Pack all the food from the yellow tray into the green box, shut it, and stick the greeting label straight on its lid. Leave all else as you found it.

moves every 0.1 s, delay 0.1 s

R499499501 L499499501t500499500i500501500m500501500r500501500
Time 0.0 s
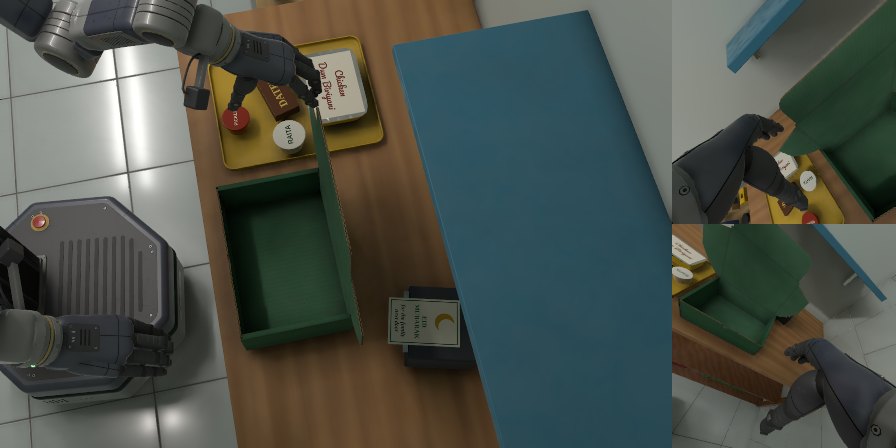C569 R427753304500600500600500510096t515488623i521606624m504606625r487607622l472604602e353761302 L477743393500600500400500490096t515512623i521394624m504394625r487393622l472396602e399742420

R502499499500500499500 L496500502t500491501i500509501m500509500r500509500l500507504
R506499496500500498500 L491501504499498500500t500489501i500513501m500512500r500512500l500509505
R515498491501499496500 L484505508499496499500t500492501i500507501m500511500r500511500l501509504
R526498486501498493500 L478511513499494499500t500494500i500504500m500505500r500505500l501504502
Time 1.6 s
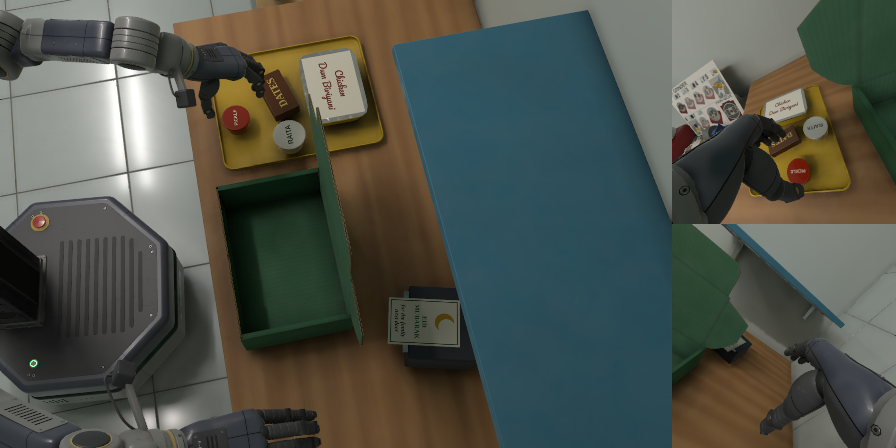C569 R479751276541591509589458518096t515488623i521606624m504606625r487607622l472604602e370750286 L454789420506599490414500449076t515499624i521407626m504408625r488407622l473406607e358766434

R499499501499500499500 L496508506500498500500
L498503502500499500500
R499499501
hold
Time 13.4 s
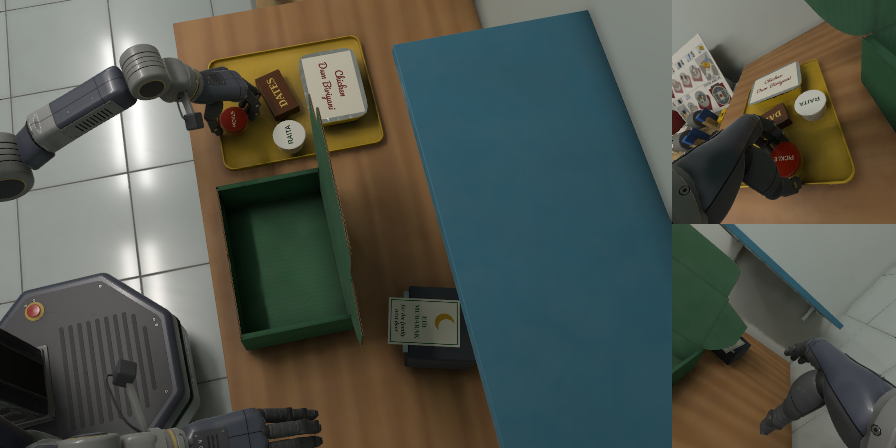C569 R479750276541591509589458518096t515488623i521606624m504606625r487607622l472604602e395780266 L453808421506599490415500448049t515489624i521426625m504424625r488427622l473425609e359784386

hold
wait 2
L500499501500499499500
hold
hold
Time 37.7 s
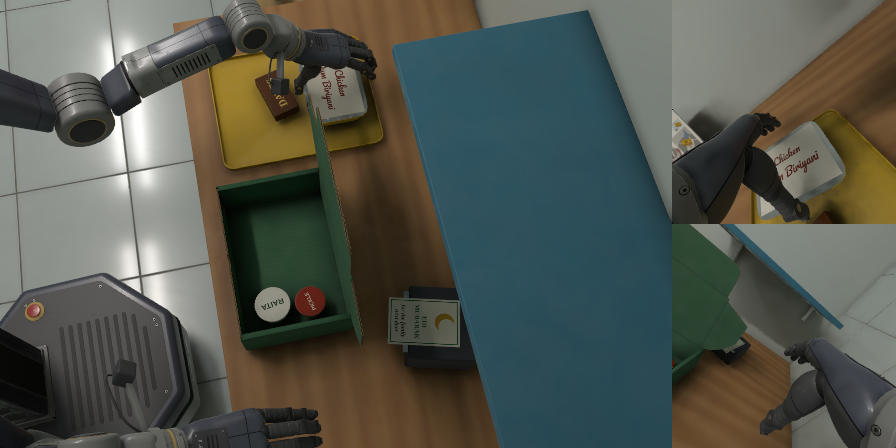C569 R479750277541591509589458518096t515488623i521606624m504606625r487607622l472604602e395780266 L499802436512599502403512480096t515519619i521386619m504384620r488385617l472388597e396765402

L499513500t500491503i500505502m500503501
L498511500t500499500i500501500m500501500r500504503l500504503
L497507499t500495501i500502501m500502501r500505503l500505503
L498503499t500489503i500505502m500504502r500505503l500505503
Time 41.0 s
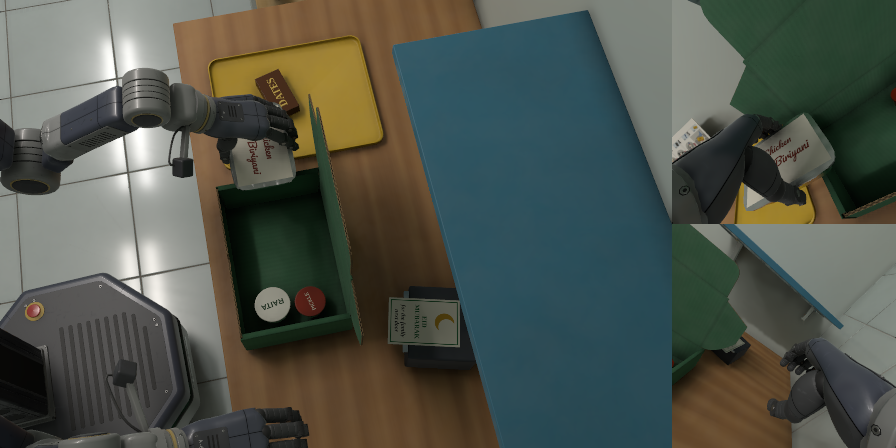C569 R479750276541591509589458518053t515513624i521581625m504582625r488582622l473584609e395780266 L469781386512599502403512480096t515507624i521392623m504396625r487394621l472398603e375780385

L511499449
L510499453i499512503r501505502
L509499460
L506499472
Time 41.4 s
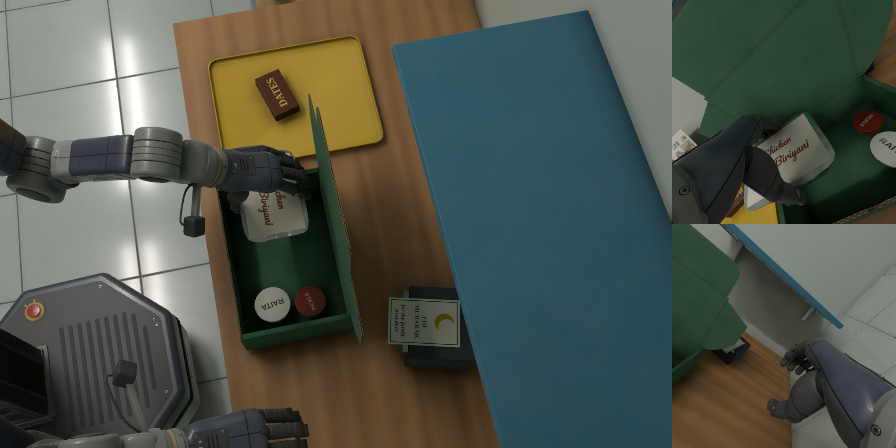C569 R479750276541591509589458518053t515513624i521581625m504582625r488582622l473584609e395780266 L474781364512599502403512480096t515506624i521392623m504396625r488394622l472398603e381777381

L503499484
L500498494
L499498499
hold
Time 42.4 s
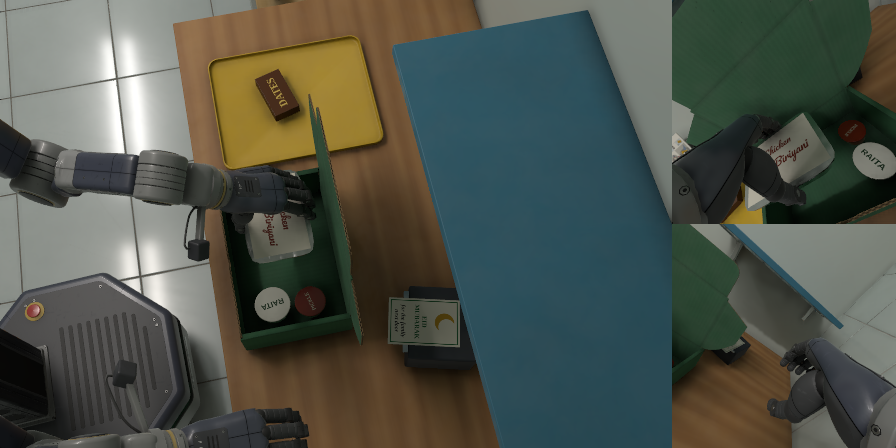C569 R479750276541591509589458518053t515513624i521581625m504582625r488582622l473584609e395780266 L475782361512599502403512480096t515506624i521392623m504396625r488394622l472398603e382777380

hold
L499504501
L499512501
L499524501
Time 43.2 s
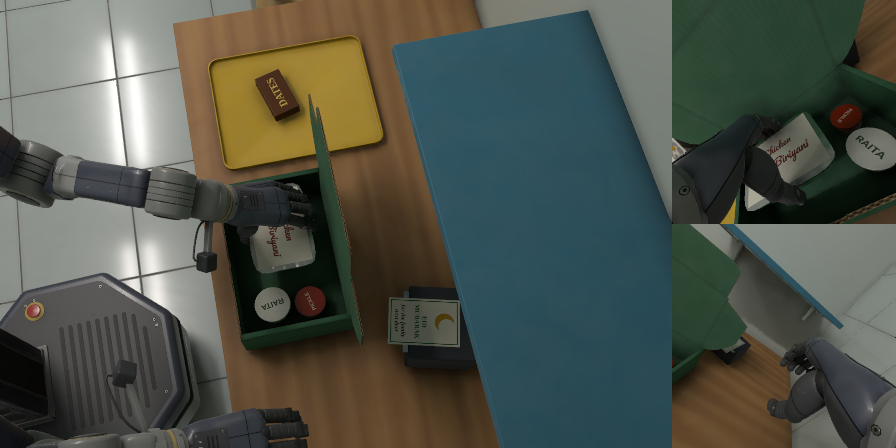C569 R479750276541591509589458518053t515513624i521581625m504582625r488582622l473584609e395780266 L475800362512599502403512480096t515506624i521392623m504396625r488394622l472398603e374780381

L499521501
L499512500
L499507500t499491502i500509503r500504501
Lt500497501i500503501m500501500r500501500
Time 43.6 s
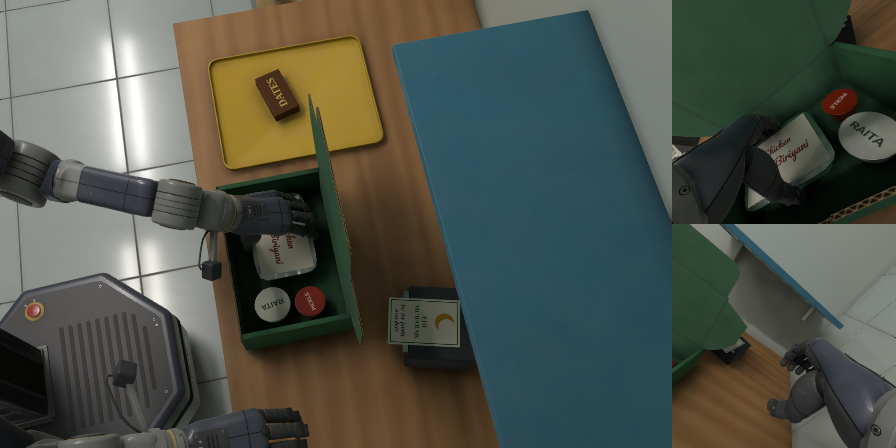C569 R479750276541591509589458518053t515513624i521581625m504582625r488582622l473584609e395780266 L475807362512599502403512480096t515507624i521392623m504396625r488394622l472398603e372781381

L498501500t501500500i500499499m500499500r500499500l500499499
Lt500500501i500498499m500497500r500498499l500498498
Lt500501500i500497498m500496499r500497498l500496498
Lt500502500i500497498m500496498r500496497l500495497
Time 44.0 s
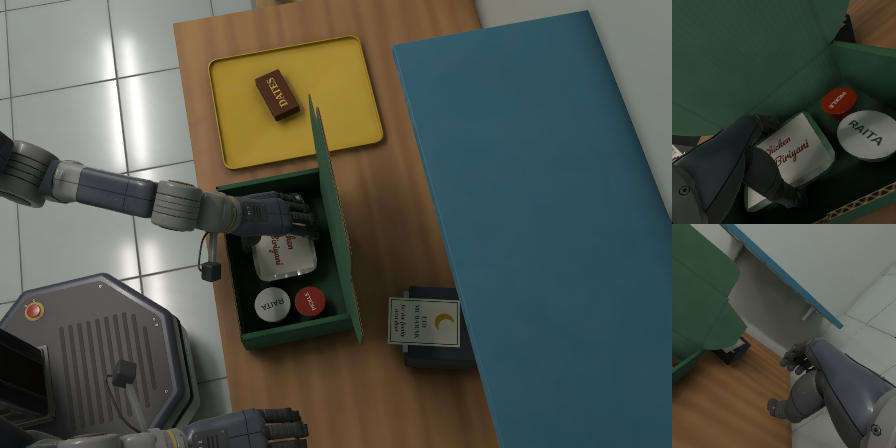C569 R479750276541591509589458518053t515513624i521581625m504582625r488582622l473584609e395780266 L475808361512599502403512480096t515512623i521388621m504392625r487391620l472394601e371781381

Lt500510495i500490493m500492495r500493496l500490493
Lt500512494m500494497r500491494l501495496
Lt500510494i500495497r500495497l500496497
Lt500502498i500502502r500501501
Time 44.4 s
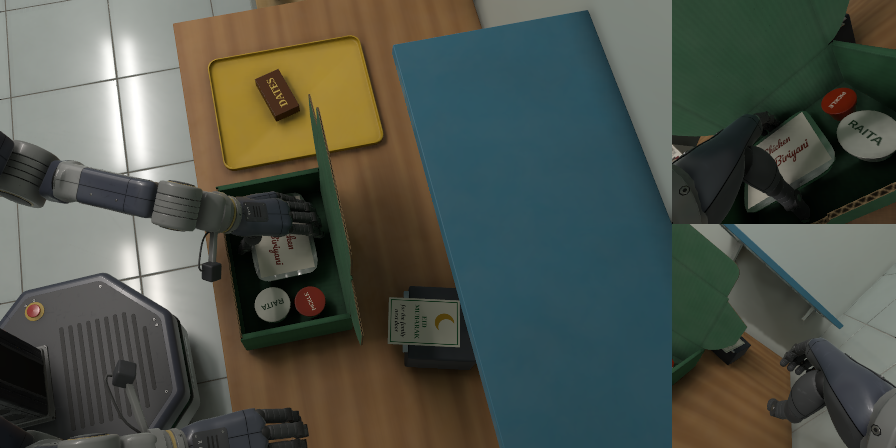C569 R479750276541591509589458518053t515513624i521581625m504582625r488582622l473584609e395780266 L475808361512599502403512480096t515524617i521380615m504386621r487383615l473390598e372781381

Lt500498500i500506504
Lt501497501i500506504
Lt501498501
Lt500498501
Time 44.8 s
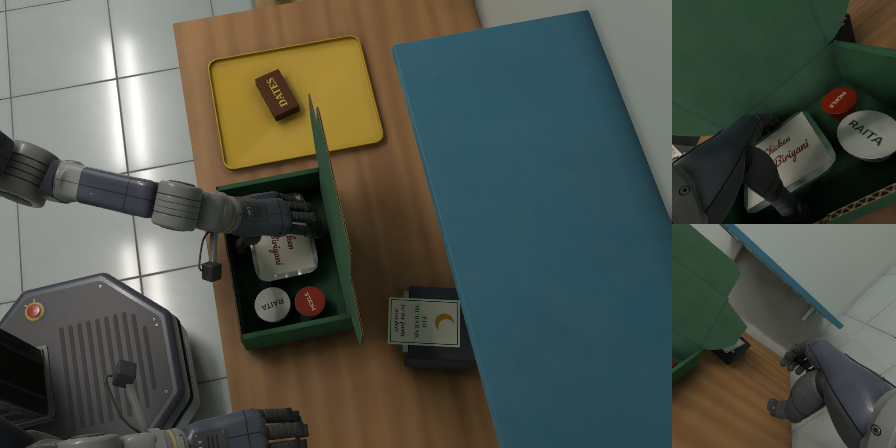C569 R479750276541591509589458518053t515513624i521581625m504582625r488582622l473584609e395780266 L475808361512599502403512480096t516521618i521386620m504386621r487386618l473390598e372781381

hold
hold
L499494501
L499487501
L499475501
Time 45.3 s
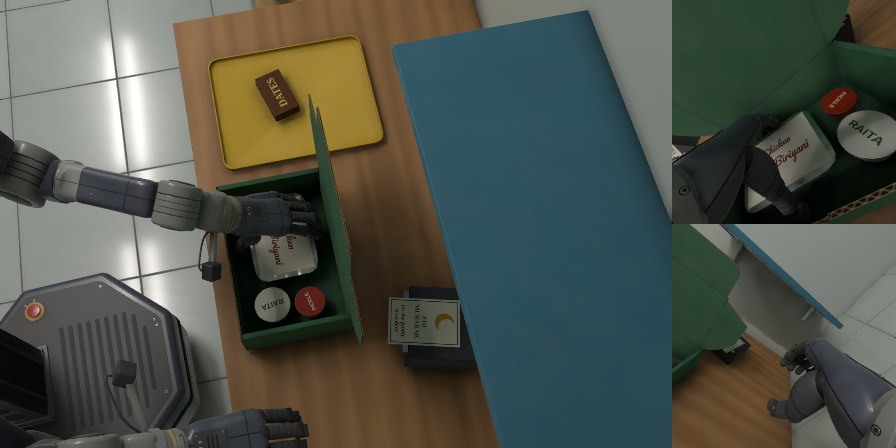C569 R479750276541591509589458518053t515513624i521581625m504582625r488582622l473584609e395780266 L475806362512599502403512480096t515519619i521387620m504386621r487386618l473390598e372781381

L498466502
L498459505500499500500
L497460510t500496503i500505503m500505503r500504503l499508505
L495468520500498501500t500489505i500512505m500513504r500512504l500514508
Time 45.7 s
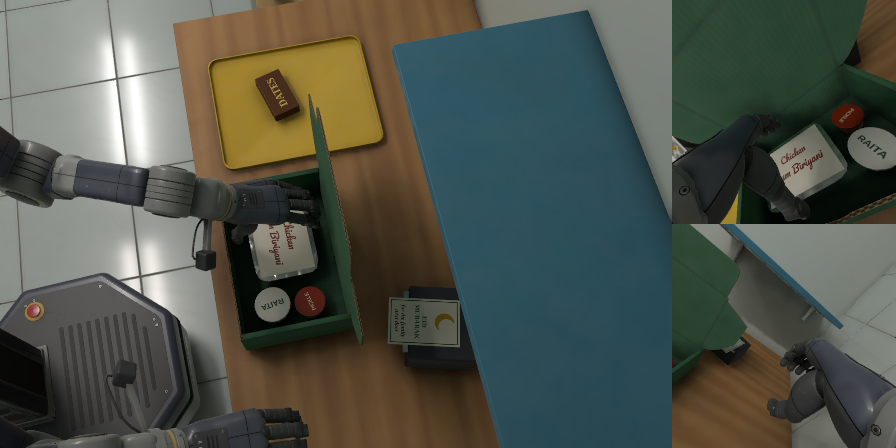C569 R479750276541591509589458518053t515513624i521581625m504582625r488582622l473584609e395780266 L475791363512599502403512480096t515519619i521387620m504386621r487386618l473390599e378779381

L492479530500498501500t500488505i500513505m500513503r500513503
L489491540500497501500t500488503i500511503m500512502r500512501
L487500547499496502500t500492501i500508501m500512500r500512500l499502501
L487503550499495502500m500505500r500506500l499500500
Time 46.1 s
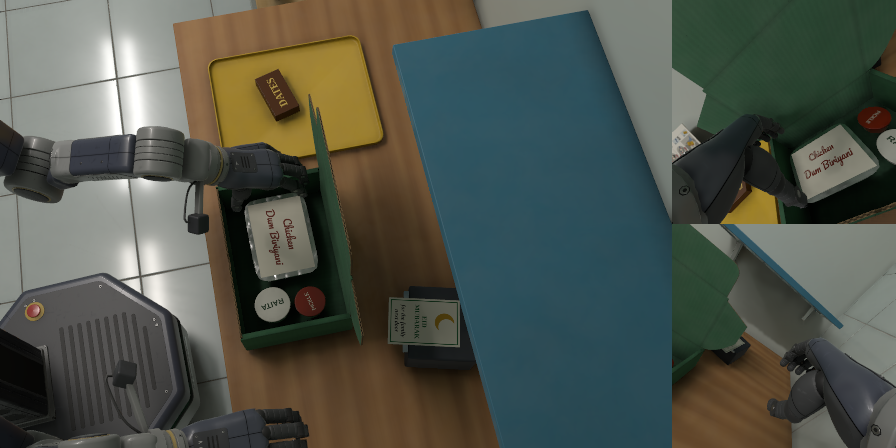C569 R479750276541591509589458518053t515513624i521581625m504582625r488582622l473584609e395780266 L471784377510599502404511476090t515506625i521401625m504401625r488401621l473407608e376779384

L487503549499495502500t500496500i500504500m500505500r500505500
L489503549500495502500t500495500i500504500
L491504549500495502500i500501500m500502500
L496505549499495502500t500489501i500505501m500504500
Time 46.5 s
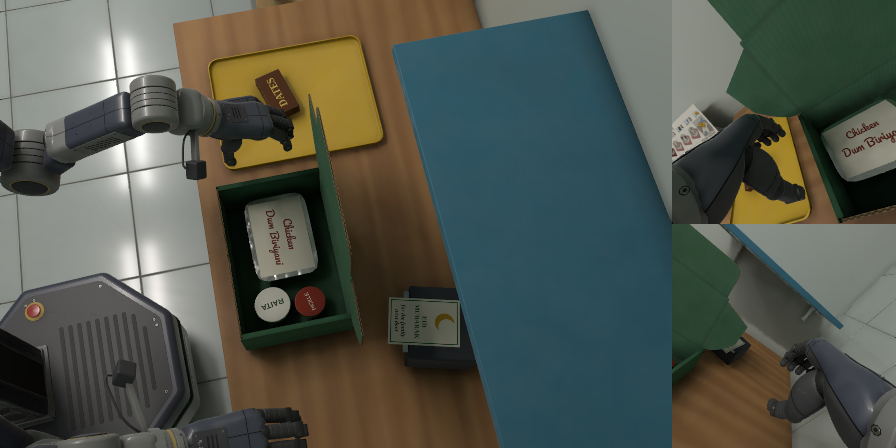C569 R479750276541591509589458518053t515513624i521581625m504582625r488582622l473584609e395780266 L466785399507600502405507468077t515500624i521407626m504408625r488408621l473409609e374780387

L502506549499495503500t500497500i500501500m500501500
L508507549500494503500t500492500i500505500m500503500
L511508548500493502500t500504499i500499499m500499500
L511507544499494502500
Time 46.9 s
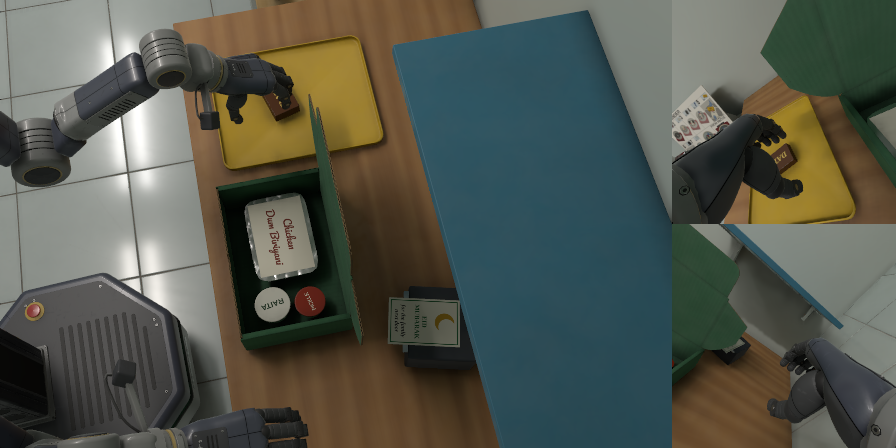C569 R479750277541591509589458518053t515513624i521581625m504582625r488582622l473584609e395780266 L468789420503600501408503461067t515492625i520411626m504410625r488408621l473409609e380777392

L509506537499495502500m500498500
L506503526500496501500
L503502515
L501500507
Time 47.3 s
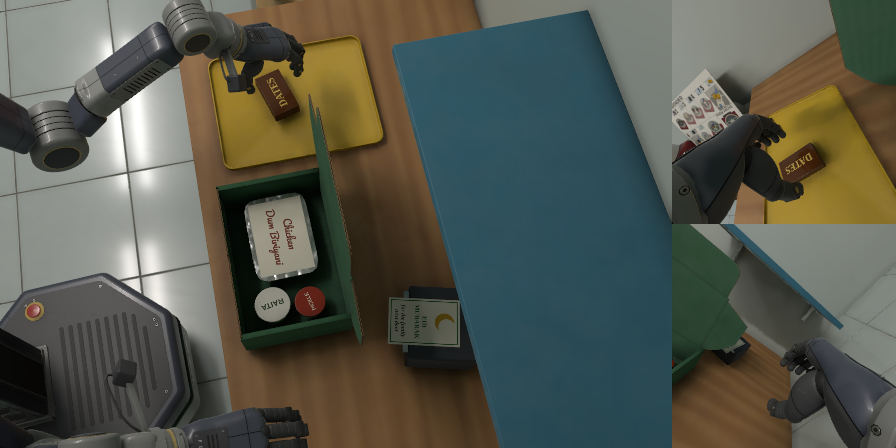C569 R479750277541591509589458518053t515513624i521581625m504582625r488582622l473584609e395780266 L472791434500600500411500455074t515497624i521409625m504409625r488408621l473409609e385774396

hold
hold
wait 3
L499500499
hold
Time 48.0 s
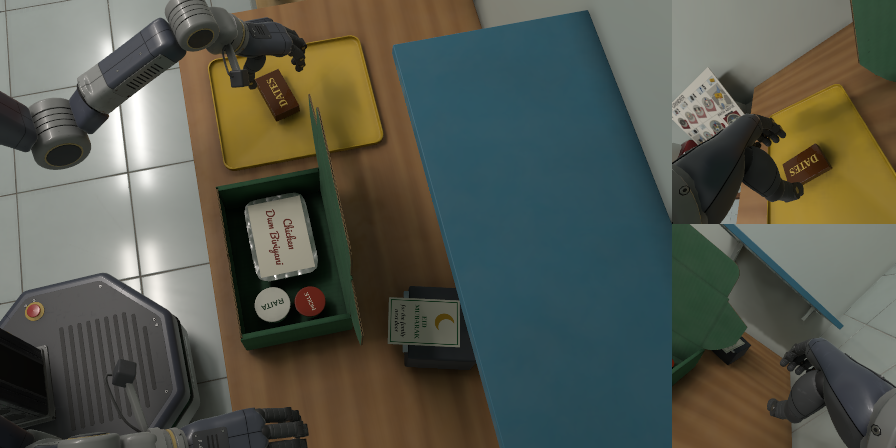C569 R479750277541591509589458518053t515513624i521581625m504582625r488582622l473584609e395780266 L472791435500600500411500454074t515497624i521409625m504409625r488408621l473409609e385774396

L499499499
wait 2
L499505500t500498500i500501500r500502500l500499500
L499512500i500502500m500502500
L499523500500499500500
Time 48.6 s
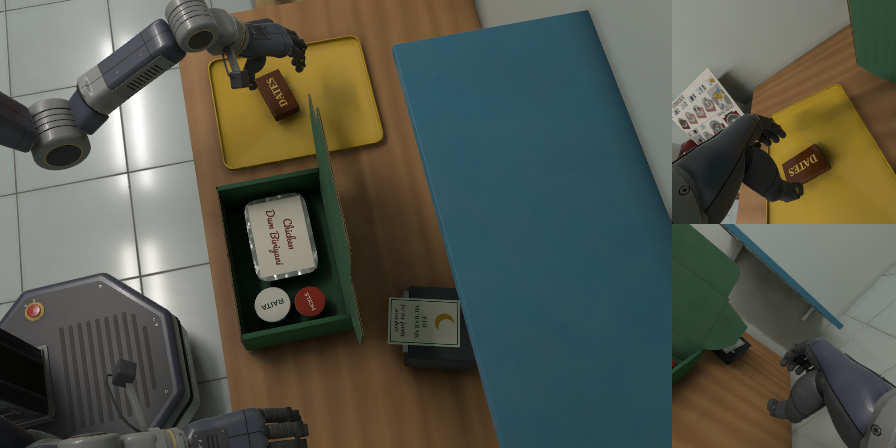C569 R479750277541591509589458518053t515513624i521581625m504582625r488582622l473584609e395780266 L472793435500600500411500454073t515497624i521409625m504409625r488409621l473409608e384775396

L499530501t500496500i500505500m500504500r500505500l500504501
L498530501i500502500m500501500
L498525500t500492501i500504501m500501500
L499517500t500497500i500502500
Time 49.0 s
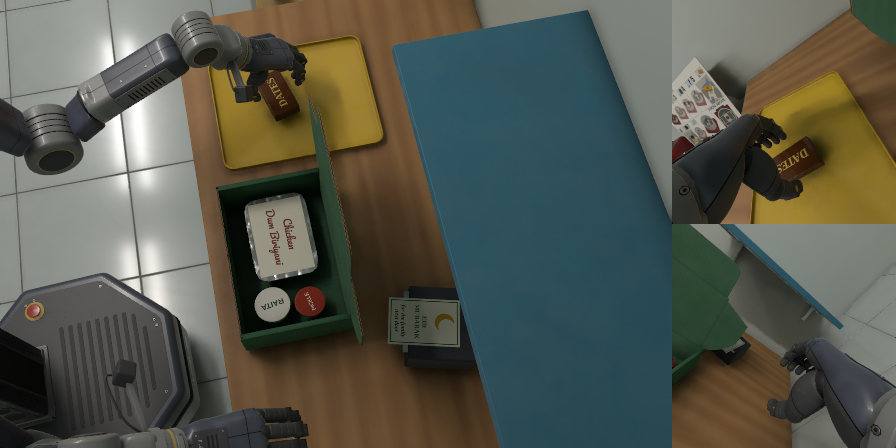C569 R479750277541591509589458518053t515513624i521581625m504582625r488582622l473584609e395780266 L472806435500600500411500454065t515492624i520413625m504412625r488414621l473412609e380777394

L500509500t500494500i500504500m500502500
L499504500t500502500i501500500m500503500
hold
hold
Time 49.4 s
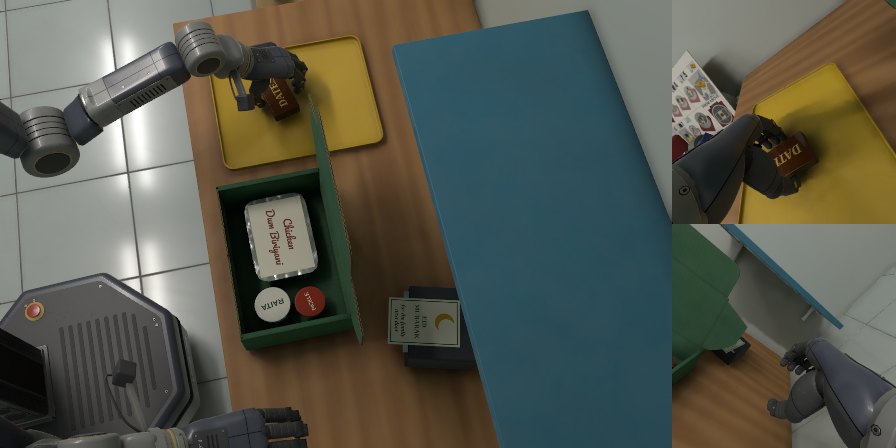C569 R479750277541591509589458518053t515513624i521581625m504582625r488582622l473584609e395780266 L472809435500600500411500454061t515490624i521415626m504414625r488414621l473412609e379777394

Lt500496500i500504500m500504500r500504500l500504500
Lt500489500i500511500m500512500r500512500l500511500
Lt500489500i500511500m500512500r500512500l500511500
Lt500489500i500512500m500512500r500511500l500510500
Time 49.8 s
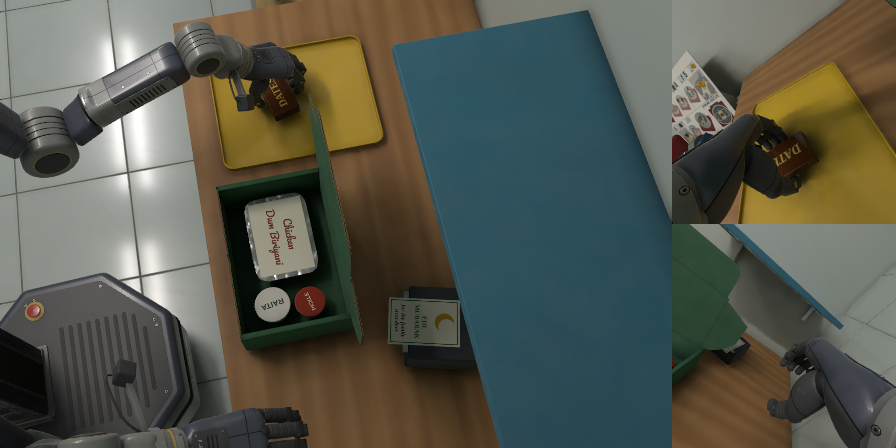C569 R479750277541591509589458518053t515513624i521581625m504582625r488582622l473584609e395780266 L472809435500600500411500454048t515485625i521422626m504422626r488422621l473420610e379777394

Lt500498499i500500499m500499499r500499500l500502500
Lt500493499i500500499r500501500
Lt500487498i499502499m500498499
Lt500489499m500501500r500501500
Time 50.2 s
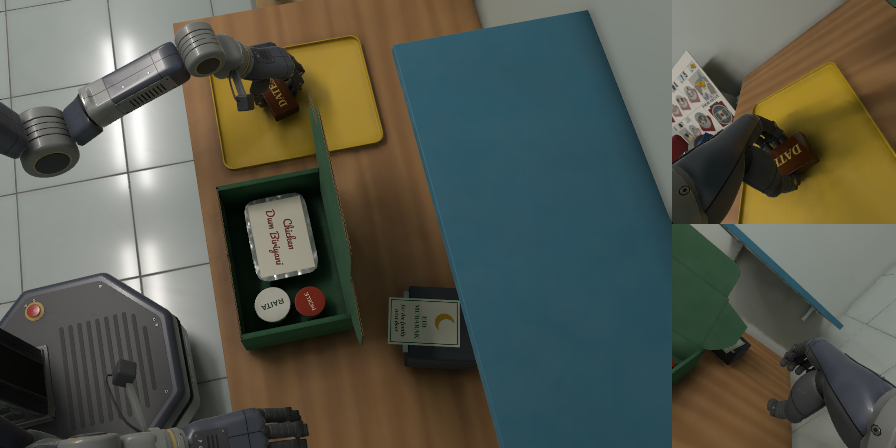C569 R479750277541591509589458518053t515513624i521581625m504582625r488582622l473584609e395780266 L472809435500600500411500454047t516484624i521423625m504422625r487424622l473425610e379777394

Lt500488498i500507499m500505499l500502500
Lt499489498i500509499
Lm500505499l500503500
Li500508499
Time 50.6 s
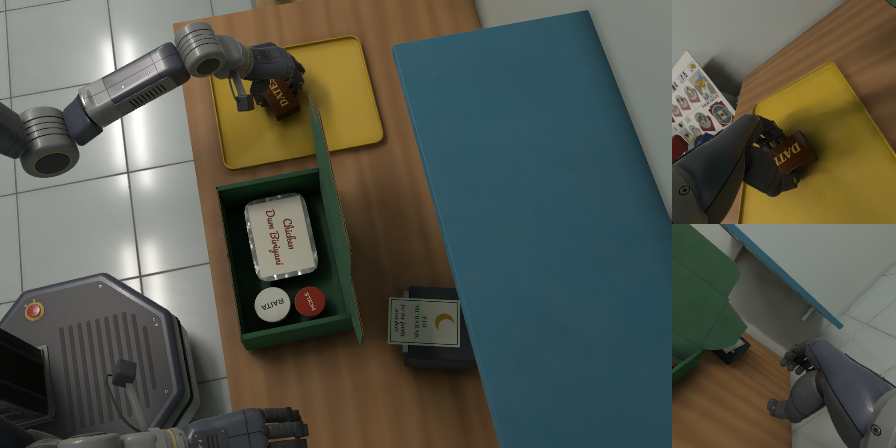C569 R479750277541591509589458518053t515513624i521581625m504582625r488582622l473584609e395780266 L472809435500600500411500454045t515483624i521424625m504423625r487423622l473426610e379777394

Li500507499r500502500
R499499501t500505500i500496500m500496500r500496500l500496500 L499498500
R500497505t500512500i500488500m500488500r500488500l500488500 L499494500
R500494511t500512500i500488500m500488500r500488500l500488500 L499489499
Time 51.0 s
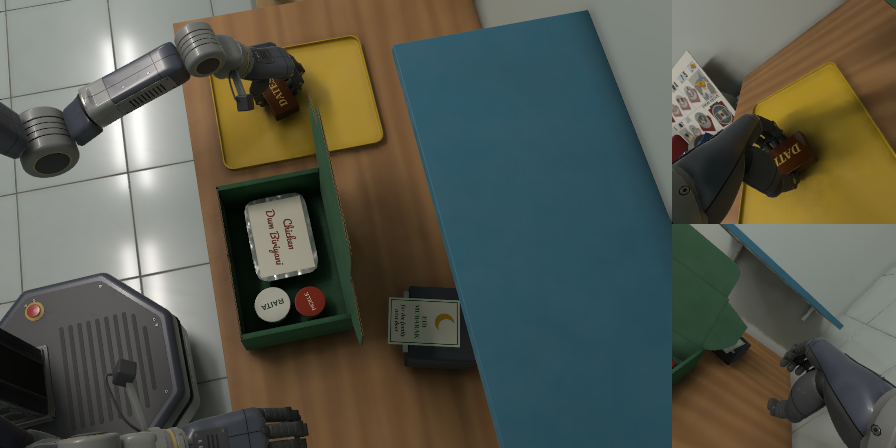C569 R479750277541591509589458518044t515517624i521577626m504577625r488578622l473579609e396780266 L472808435500600500411500454045t515483624i521424625m504424625r487424622l473427610e379777394

R502490521500500499500t500511500i500488500m500488500r500488500l500489500 L498481496500501500500
R503486532500500498500t500508500i500494500m500495500r500494500l500495500 L497474490
R504483540t500502500i500495500m500495500r500495500l500495500 L495471480500502500500
R505481545501500498500t500503500 L492472470500504500500
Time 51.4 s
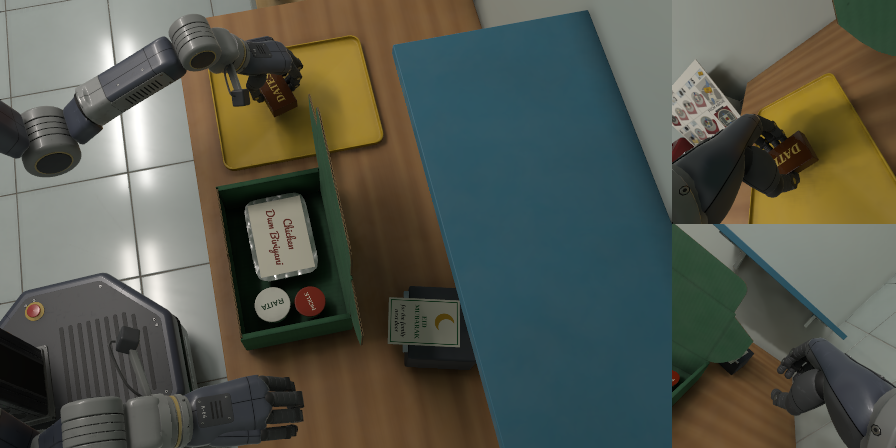C569 R481744290542590509588457518022t515528624i521565626m504566625r488566622l473569609e403777267 L471798430500600500411500455045t515483624i521424625m504424625r487424622l473427610e380777393

R506480547501500498500t500504499i500496499 L490475461500505500500
R506480547500500498500t500502500i500499500 L488478455500505500500
R505480547500500498500 L489480452499506500500
R505479547501500498500i500501500 L491482452499506501500
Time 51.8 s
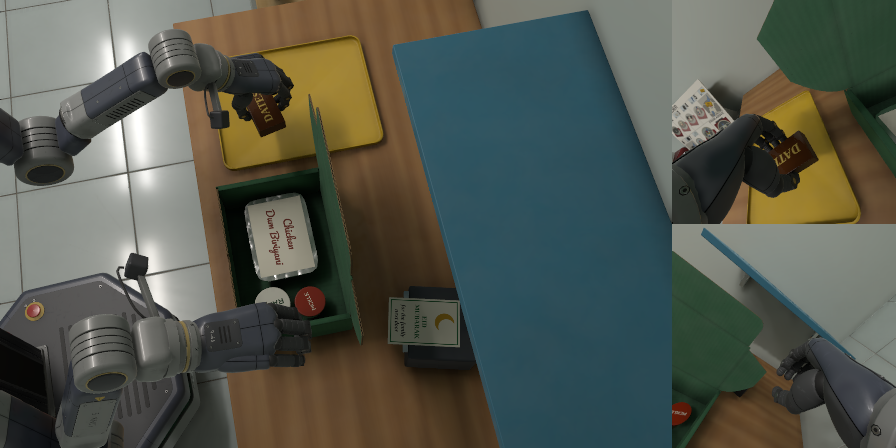C569 R484736311545589509587454518018t515530624i521563625m504564625r488565622l473566609e417771271 L467789412501600500407501463045t515483624i521424625m504424625r487424622l473427610e377779389

R505479547501500498500 L496486451500505501500
R506480547500500498500 L501490451500505500500
R507481547500500498500 L507495450499505500500
R508483546501500498500 L510499450499505500500
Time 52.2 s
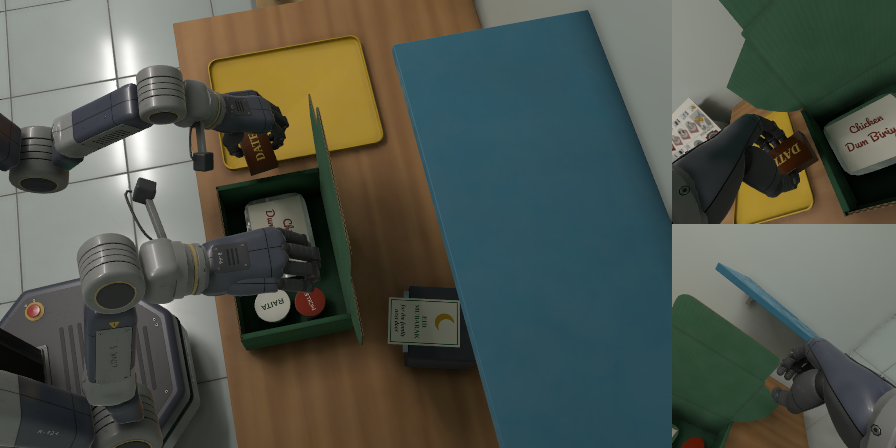C569 R487727332547588509586452518018t515530624i521563625m504564625r488565622l473566609e430761282 L467784390500600500405500470045t515483624i521424625m504424625r487424622l473427610e379778386

R512487545501500498500 L512500449500505500500
R517491543e513481521 L513500449500505500500
R519496538 L511500454500505500500
R519500531 L509500461500504500500
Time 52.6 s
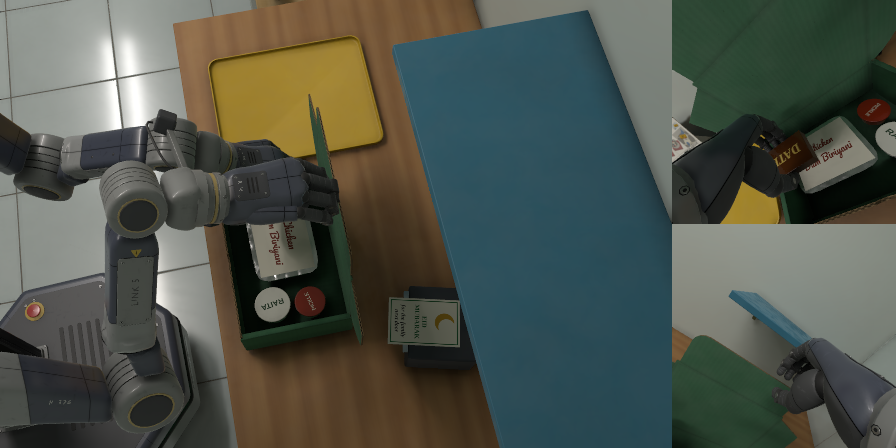C569 R495723350548587509585451517018t515530624i521563625m504564625r488565622l473566609e436752293 L473785369500600500403500477045t515483624i521424625m504424625r487424622l473427610e384776381

R514501522 L506500472500503500500
R509500513 L503499484i500506500m500503500r501502499
R503499505 L501499493
R500500501
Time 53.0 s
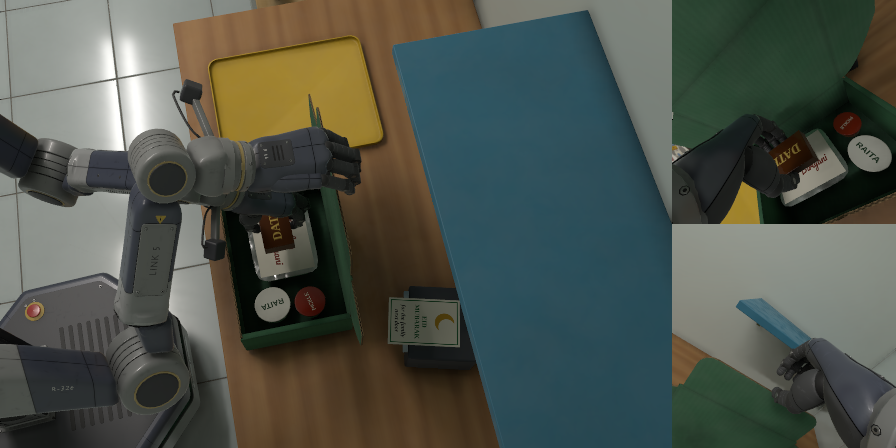C569 R499724357548587510585451517018t515530624i521563625m504564625r488565622l473566609e437749296 L475785360500600501402500480045t515483624i521424626m504423625r488424621l473427610e386774379

R499500500500500499500
L499499500
hold
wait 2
R498499499
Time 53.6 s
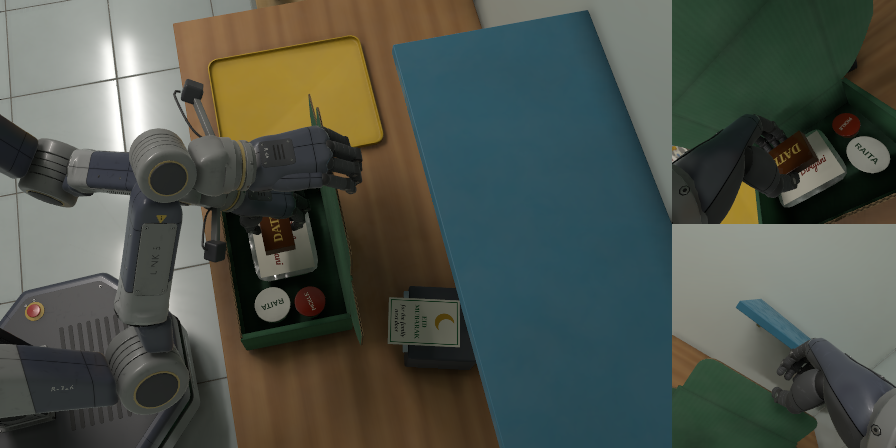C569 R500724357549587510585450517018t515530624i521563625m504564625r488565622l473566609e436750296 L475785360500600500402500480045t515483624i521424626m504423625r488424621l473427610e386774379

hold
R499500499
hold
hold
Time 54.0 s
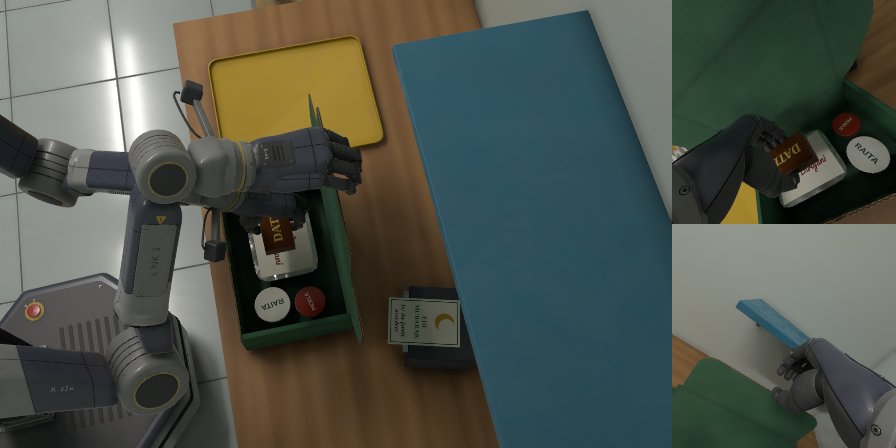C569 R500724357549587510585450517018t515530624i521563625m504564625r488565622l473566609e436750296 L475785360500600500402500480045t515483624i521424626m504423625r488424621l473427610e386774379

hold
L499505500
L500512500
L500521500
L500526501
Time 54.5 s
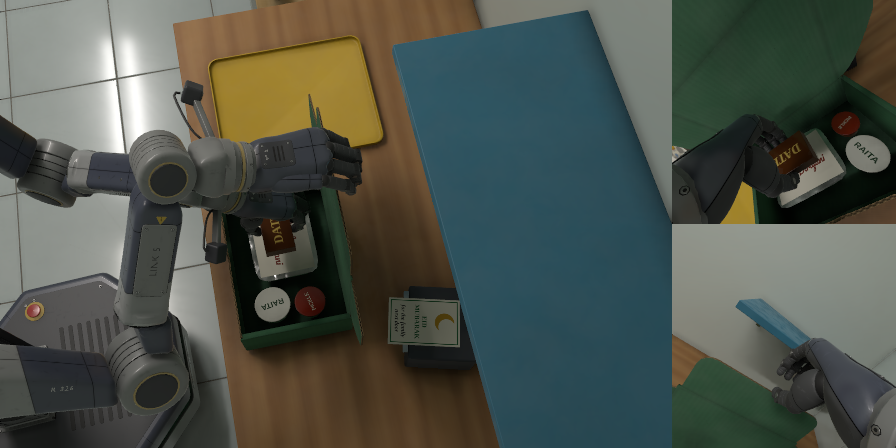C569 R500724357549587510585450517018t515530624i521563625m504564625r488565622l473566609e436750296 L475789360500600500402500480045t515483624i521424626m504423625r488424621l473427610e384775379

L500525501
L500518500
L499512500
L499507500t499491499i500505499m500503499r500501500
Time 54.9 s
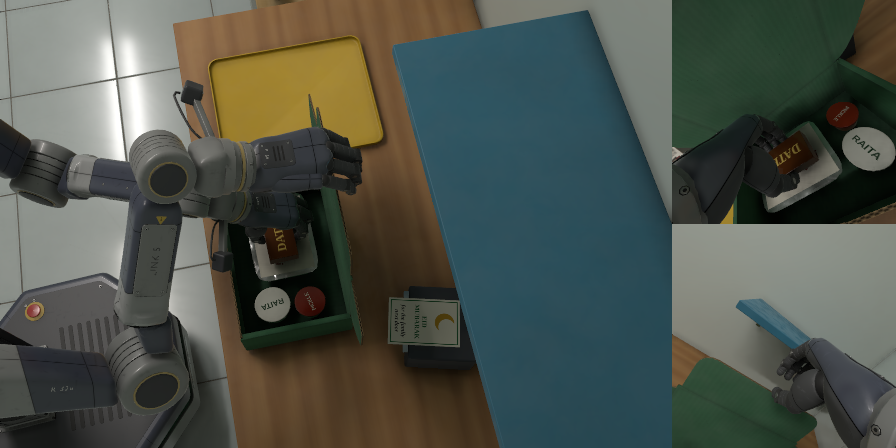C569 R500724357549587510585450517018t515530624i521563625m504564625r488565622l473566609e436750296 L476799360499600500402500480045t515483624i521424626m504423625r488424621l473427610e381777380

L499503500t500497500i500502500m500501500
Lt500501500i500499500m500499500r500499500l500499500
Lt500502500i500497500m500497500r500498500l500497500
Lt500503500i500496500m500496500r500496500l500496500
